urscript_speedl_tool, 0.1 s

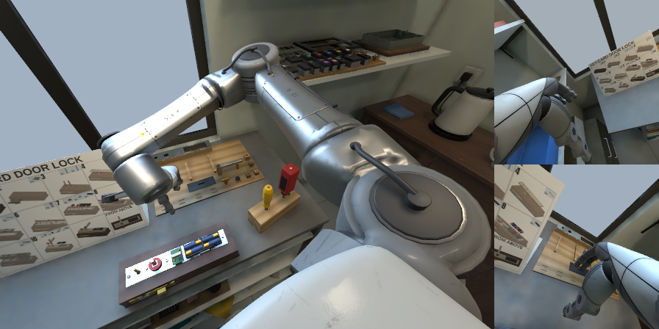R -230 494 342, 0 100 0, -18 0 98, 79, tips 11 2 134, 25 98 135, 6 97 135, -11 44 71. L -618 198 -128, 0 100 0, 63 0 -78, 104, tips 9 10 133, 25 -112 135, 7 -113 135, -11 -113 131. Base. Head -39 46. Camera 664, 0 72 70, 100 0 0

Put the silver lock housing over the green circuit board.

speedl(in_tool([0.012, 0.236, 0.044, -0.03, 0.00, -0.15]), a=5) # right
rq_move(74) # right
set_thumb([-0.005, -0.013, -0.001]) # right
set_index([0.000, -0.014, -0.001]) # right
set_middle([0.005, -0.011, 0.001]) # right
set_ring([0.000, 0.000, 0.000]) # right
speedl(in_tool([0.003, 0.000, -0.001, 0.00, 0.00, 0.00]), a=5) # left
rq_move(0) # left
set_thumb([0.000, 0.000, 0.000]) # left
set_index([0.000, 0.000, 0.000]) # left
set_middle([0.000, 0.000, 0.000]) # left
set_ring([0.000, 0.000, 0.000]) # left
set_base([0.000, 0.000, 0.00])
set_head([0.00, 0.00])
